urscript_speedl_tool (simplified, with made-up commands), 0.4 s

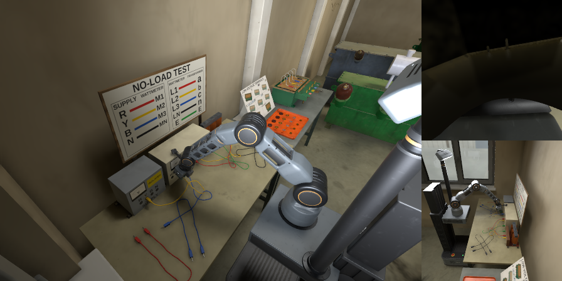R -141 810 725, -30 93 22, 61 0 79, 11. Base. Camera 872, 1 62 78, 100 -2 0

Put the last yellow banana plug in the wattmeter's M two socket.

speedl(in_tool([0.020, 0.002, 0.010, 0.00, 0.00, 0.00]), a=5)
rq_move(255)
set_base([0.000, 0.000, 0.000])
